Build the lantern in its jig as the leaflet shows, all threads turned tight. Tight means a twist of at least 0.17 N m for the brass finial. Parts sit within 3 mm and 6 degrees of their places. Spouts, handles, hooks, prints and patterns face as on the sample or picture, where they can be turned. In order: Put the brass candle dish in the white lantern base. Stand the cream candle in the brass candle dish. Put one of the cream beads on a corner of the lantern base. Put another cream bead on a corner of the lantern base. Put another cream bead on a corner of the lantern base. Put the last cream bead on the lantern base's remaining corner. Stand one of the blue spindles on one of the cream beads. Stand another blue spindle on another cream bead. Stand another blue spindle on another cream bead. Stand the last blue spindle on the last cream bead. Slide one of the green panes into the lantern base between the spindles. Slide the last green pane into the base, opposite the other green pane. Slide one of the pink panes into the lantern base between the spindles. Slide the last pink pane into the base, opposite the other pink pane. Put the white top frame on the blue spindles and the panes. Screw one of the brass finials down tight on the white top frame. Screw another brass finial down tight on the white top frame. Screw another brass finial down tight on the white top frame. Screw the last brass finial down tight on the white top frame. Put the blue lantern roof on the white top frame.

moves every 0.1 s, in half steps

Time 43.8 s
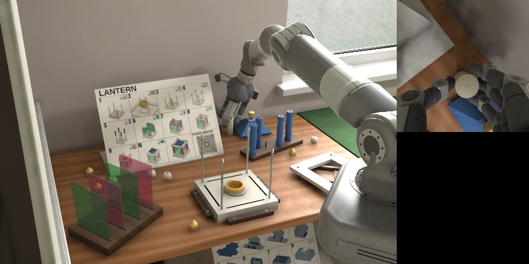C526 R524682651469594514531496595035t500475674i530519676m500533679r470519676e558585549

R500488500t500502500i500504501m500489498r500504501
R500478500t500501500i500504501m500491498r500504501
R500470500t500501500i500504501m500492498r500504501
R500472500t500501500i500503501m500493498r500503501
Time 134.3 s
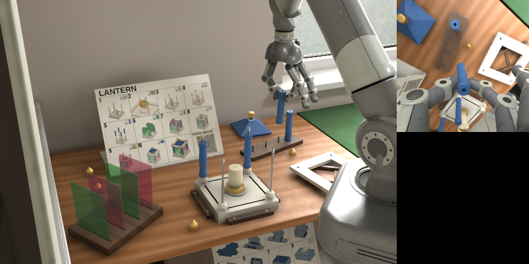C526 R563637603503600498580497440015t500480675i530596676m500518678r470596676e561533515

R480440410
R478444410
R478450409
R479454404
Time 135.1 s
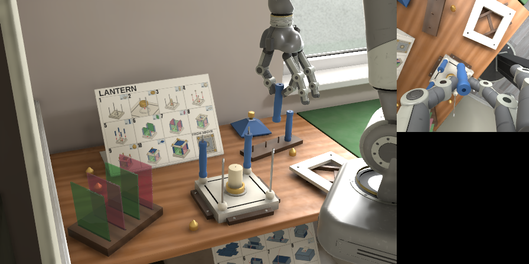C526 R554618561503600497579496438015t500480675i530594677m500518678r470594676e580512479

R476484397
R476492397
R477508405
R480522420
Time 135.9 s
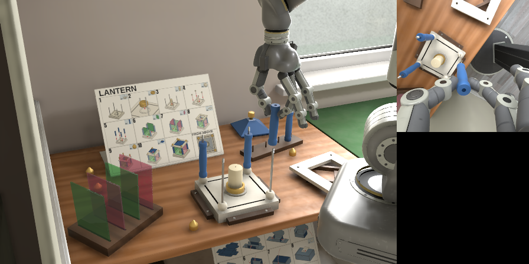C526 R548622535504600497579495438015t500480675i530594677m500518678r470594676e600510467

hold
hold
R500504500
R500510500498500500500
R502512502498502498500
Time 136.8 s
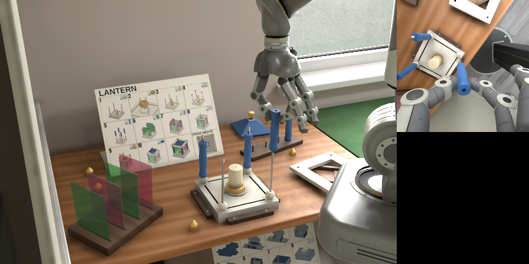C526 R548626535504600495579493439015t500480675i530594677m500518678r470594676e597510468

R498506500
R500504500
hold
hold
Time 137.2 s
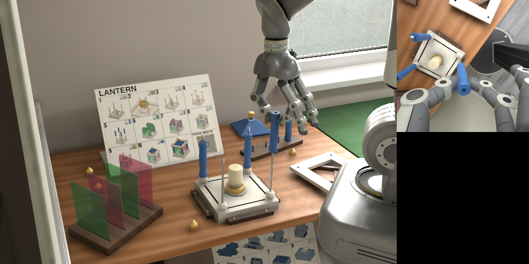C526 R548627535504600495579493439015t500480675i530594677m500518678r470594676e596510469

hold
R500510500
R500524500
R500542500
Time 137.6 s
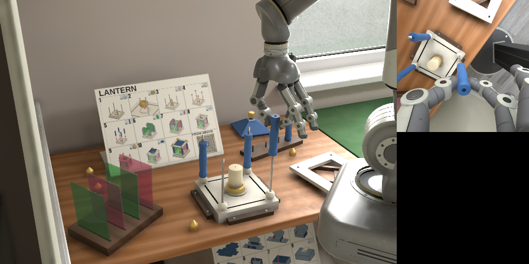C526 R548630535504600495579493439015t500480675i530594677m500518678r470594676e594510469

R500554500
R500566500
R500572500
R500574500
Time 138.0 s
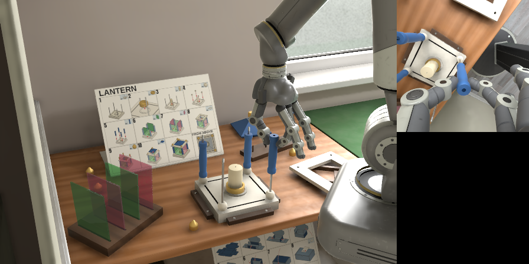C526 R548645535505600494579493438015t500480675i530594677m500518678r470594677e584511474

R500572500
R500560500
R500546500
R500528500
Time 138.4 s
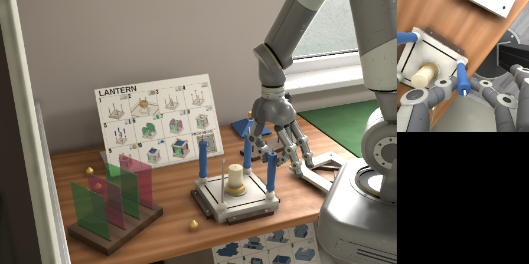C526 R548658535505600494579493439015t500480675i530594677m500518678r470594677e572514479

R500516500
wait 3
Rt500514495m500477491
Rt500505498m500492497
Rt500499500m500501500
Rt500498500m500502500
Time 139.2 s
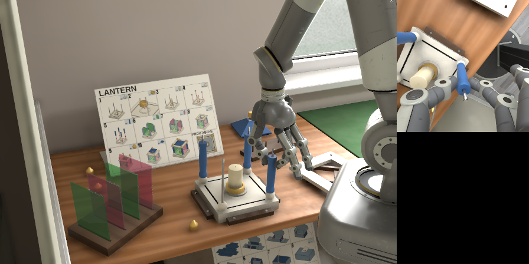C526 R548659535504600495579493439018t500479676i530594677m500520678r470594677e571515480

Rt500497500m500503500
Rt500496500m500503500
Rt500487500i500515492m500512500r500515492
Rt500487500i500520489m500512500r500517491
Ri500523485r500520487
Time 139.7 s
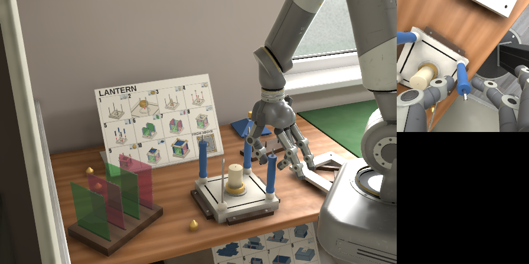C526 R548659535504600495579493439037t500469676i530605671m500529678r470605671e571515480

Ri500516489r500516489
Ri500511491r500514490
R500496500i500507494
R500486500r500505496
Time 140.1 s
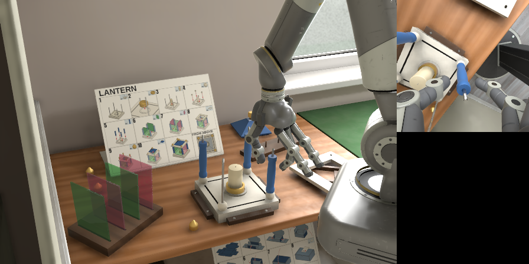C526 R548659535504600495579493439046t500464676i530621660m500534678r470621660e571515480

R502468502
R503446506
R506434519
R513434548i500501500
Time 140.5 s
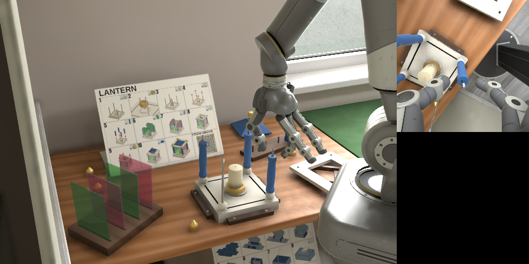C526 R548650536504600495579494439047t500464676i530624657m500534678r470625657e579512476

R521444577
R527460595
R528474603
R530482604502500500500
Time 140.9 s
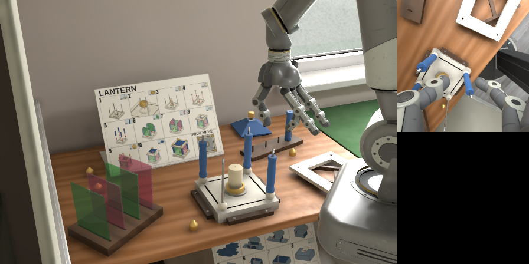C526 R553639553504600495579493439047t500464676i530625657m500534678r470625657e575514482

R530490604
R530496602
R529500604502498502500
R529504604
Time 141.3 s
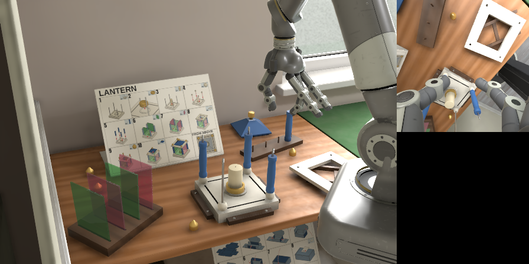C526 R560637579504600495579494439047t500464676i530625657m500534678r470625657e566521496

R530508602
R530514602
R530518602e497550580
R530522602
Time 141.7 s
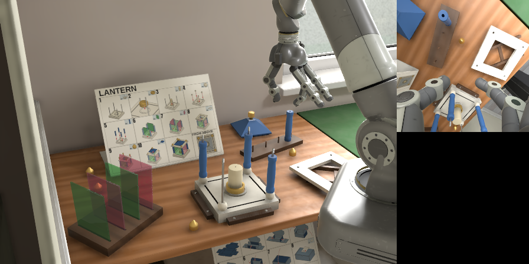C526 R567640601504600495579494439047t500464676i530625657m500534678r470625657e563532514

R530528600504500501500
R527536597
R525544589
R521554575
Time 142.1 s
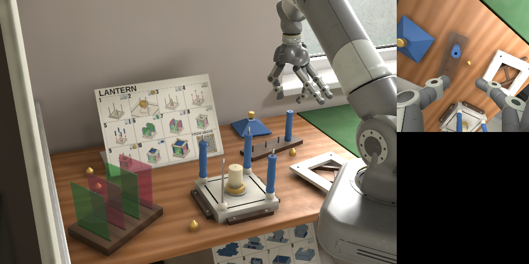C526 R573647622504600496579494440047t500464676i530625657m500534678r470625657e564547532

R515558556
R508546531
R502530512
hold
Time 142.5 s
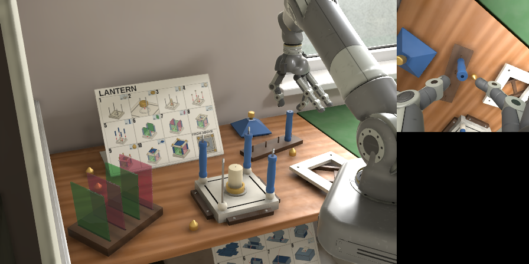C526 R576657631504600496579495439047t500464676i530625657m500534678r470625657e566557540

R498502498
R500498500502498500500
hold
hold
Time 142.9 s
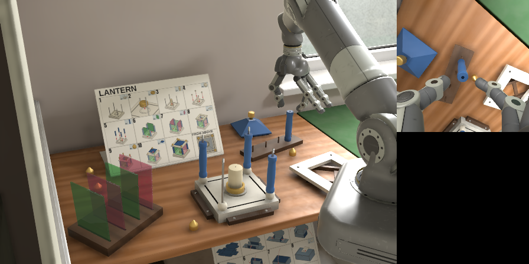C526 R576658631504600497580495440047t500464676i530625657m500534678r470625657e566556540

R500510498t500505500m500494500
R502520500
R502534500500502500500
R504540499t500505500m500494500
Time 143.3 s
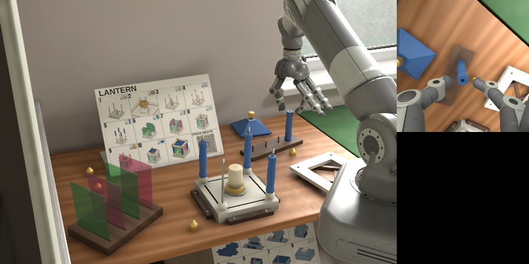C526 R576662631504600497580495440037t500468676i530625657m500529678r470625657e565558541

R502536500t500504500m500494500
R502524500t500504500m500494500
R500512500t500504500m500494500
Rt500504500m500494500
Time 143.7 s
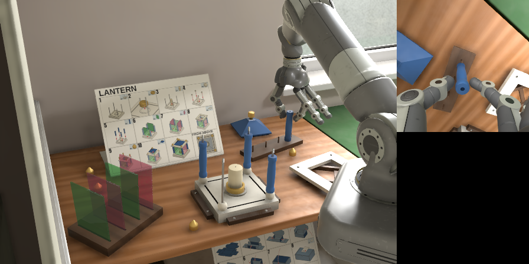C526 R576668631504600497579495439027t500472676i530625657m500522678r470625657e565560542

Rt500504501m500494500
Rt500504500m500494499
Rt500505500m500498500
Rt500506498i500498502m500489496r500499501
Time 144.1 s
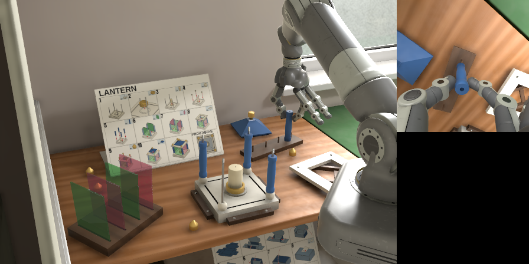C526 R576668631504600497579495439019t500475676i530625657m500518679r470625657e565560542

Rt500513495i500495505m500479491r500495504
Rt500518492i500493506m500470485r500491507
Ri500492507r500492507
Rt500518493i500492506m500470486r500492506
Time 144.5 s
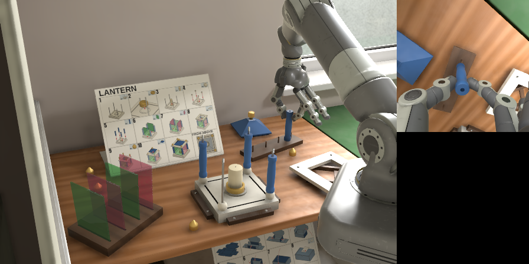C526 R576668631504600497579495439015t500478675i530618662m500516678r470617663e565560542

R500496500i500492506r500492506
R500486500i500492506r500492505
R500474500i500492505m500471486r500492505
R500460500r500492505
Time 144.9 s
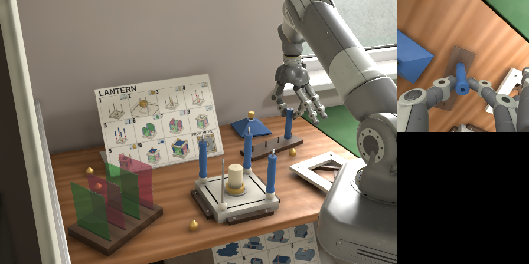C526 R576665631504600497579495439015t500478675i530609669m500516678r470608670e565559541

R499448496i500498501r500492505
R491434483i500496502r500493504
R481424467500498500500i500495503r500496502
R469424447
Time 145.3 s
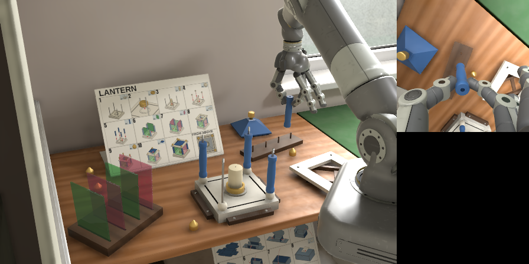C526 R575653628503600498580496440015t500478675i530605672m500516678r470600674e564551535

R462432432498498500500i500496502r500498501
R454440423498496500500e492432428
R453446417
R453450415498496498500i500498501r500499500
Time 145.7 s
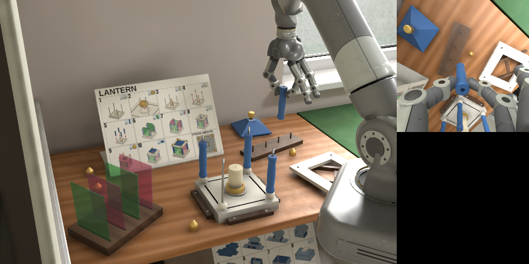C526 R565638611503600498581497442015t500478675i530599675m500516678r470598675e562535519

R451454414
R451458414498496498500
R450462412i500498501r500497501
R450464410498496500500
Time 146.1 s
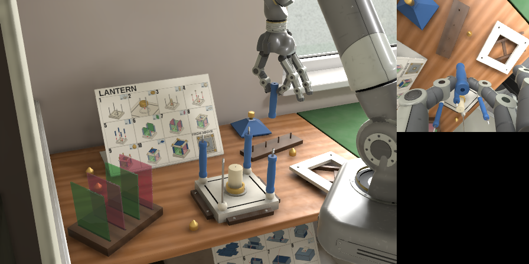C526 R554628592504600498582496444015t500478675i530598675m500516678r470597675e563524502

R448468410
R448470410498496498500
R448472410498496498500
R447474408498496498500
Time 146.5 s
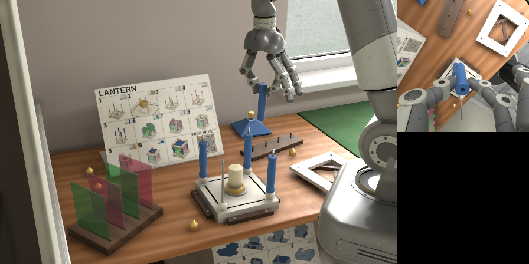C526 R543621572504600498584496446015t500478675i530597676m500516678r470595676e569517486

R449476408498496500500
R447480408498496500500
R447482408
R445486407498496498500
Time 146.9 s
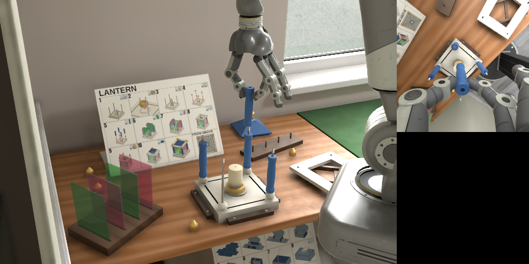C526 R533617555504600498585496448015t500478675i530597676m500516678r470595676e578512475

R447490406
R447498406498496500500
R447506408498496500500
R451516418498496500500
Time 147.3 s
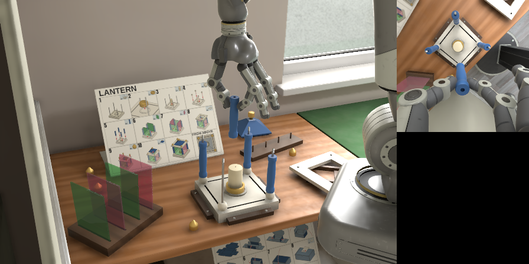C526 R520616532504600498587495451015t500478675i530597676m500516678r470595676e584511470

R460522430498496500500
R475526456
R488524478
R497514493
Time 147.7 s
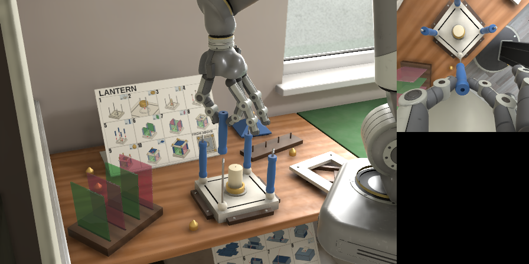C526 R514621521505600498588495452015t500478675i530597676m500516678r470595676e583511469

hold
hold
hold
hold
hold
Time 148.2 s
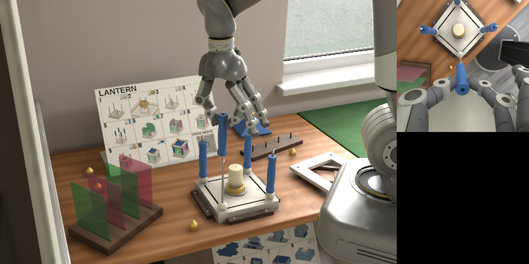C526 R514622521504600497588495452015t500478675i530597676m500516678r470595676e583511469

R500504502
R500508502
R502512502500500498500
R502514502
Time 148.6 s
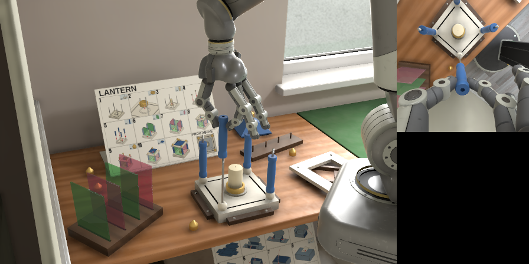C526 R514624521505600497588494452015t500478675i530597676m500516678r470595676e581511469

R502514502
R500512502
R500510500
R500508500
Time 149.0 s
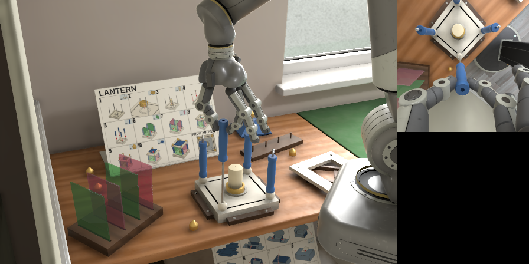C526 R514626521505600497588494452015t500478675i530597676m500516678r470595676e580511470

hold
hold
hold
R500510500
R500524500
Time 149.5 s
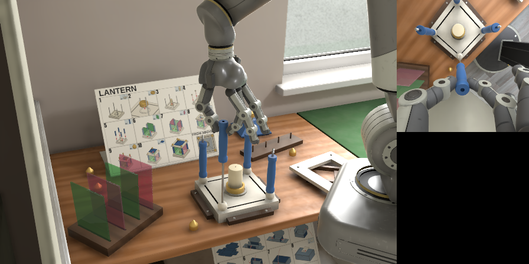C526 R514627521505600497588494452015t500478675i530597676m500516678r470595676e579511470

R500542500
R500556500
R500566500
R500572500
